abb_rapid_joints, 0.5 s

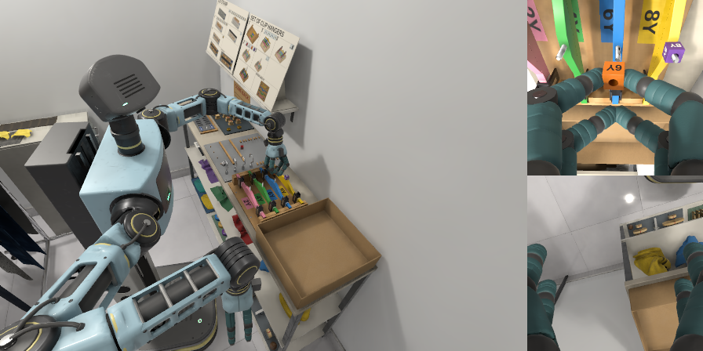R joints 47 117 -39 137 -69 85 117, 290 -376 214, 0 0 -100, 0 100 0, 112, tips 19 -66 131, 19 66 131, -19 66 131, -19 -66 131. L joints 88 47 -88 91 -83 76 60, 534 165 148, 8 -28 -96, 96 29 -1, 9, tips 19 12 129, 19 -14 131, -19 -3 127, -19 5 127. Torso joints 682. Base. Camera 260 -618 874, 20 71 -67, 98 -20 7
T_ROB_R: MoveAbsJ [47.1,117.2,-38.6,136.5,-69.1,84.8,116.7], vmax, fine, tool0;
T_ROB_R: g_MoveTo 111.7;
T_ROB_R: Set_thumb [18.6,-65.8,131.2];
T_ROB_R: Set_index [18.6,65.7,131.2];
T_ROB_R: Set_middle [-18.6,65.7,131.2];
T_ROB_R: Set_ring [-18.6,-65.7,131.2];
T_ROB_L: MoveAbsJ [88.2,47.4,-88.0,91.4,-82.6,76.2,59.7], vmax, fine, tool0;
T_ROB_L: g_MoveTo 9.0;
T_ROB_L: Set_thumb [18.5,11.5,128.8];
T_ROB_L: Set_index [18.6,-13.6,130.6];
T_ROB_L: Set_middle [-18.6,-3.4,126.7];
T_ROB_L: Set_ring [-18.6,5.2,126.7];
Set_torso [682.2];
Set_base [0.0,0.0,0.0];

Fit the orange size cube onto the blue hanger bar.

T_ROB_R: MoveAbsJ [47.2,117.2,-38.7,136.5,-69.1,84.7,116.7], vmax, fine, tool0;
T_ROB_L: MoveAbsJ [86.4,45.9,-88.7,90.1,-84.1,73.6,60.5], vmax, fine, tool0;
T_ROB_L: g_MoveTo 0.0;
T_ROB_L: Set_thumb [18.5,-26.2,99.1];
T_ROB_L: Set_index [18.6,37.4,69.6];
T_ROB_L: Set_middle [-18.6,37.5,77.7];
T_ROB_L: Set_ring [-18.6,-36.6,78.8];
Set_base [0.0,0.1,0.0];
